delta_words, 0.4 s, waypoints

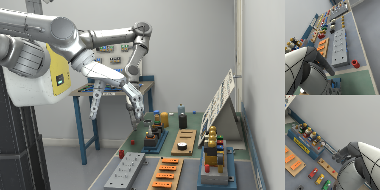R -90 229 760, 0 100 0, 100 0 -8, 104, tips 9 -10 133, 25 112 135, 7 113 135, -11 113 131. L -71 427 1208, 0 100 0, -18 0 98, 18, tips 15 -26 134, 17 -76 135, 7 -47 80, -11 -43 71. Base. Camera 535, -2 24 97, 100 8 0

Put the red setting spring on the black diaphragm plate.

R right 0 tipaway 0 L left 52 down 35 near 68 cw 4 open 1t500500500i500500500m500500500r500500500 B500500500
